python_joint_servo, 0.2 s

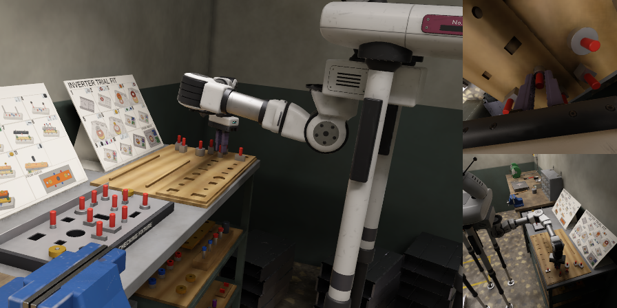R joints -14 99 92 96 82 87 29, 682 -299 910, 0 0 -100, 94 -35 0, 17. Torso joints 616. Camera -30 1107 1294, 42 -87 -25, -89 -45 9
arm.servo_j([-0.245, 1.721, 1.612, 1.675, 1.427, 1.512, 0.507])
arm.gripper.move(0.017)
torso.move(0.616)

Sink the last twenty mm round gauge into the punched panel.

arm.gripper.move(0.000)
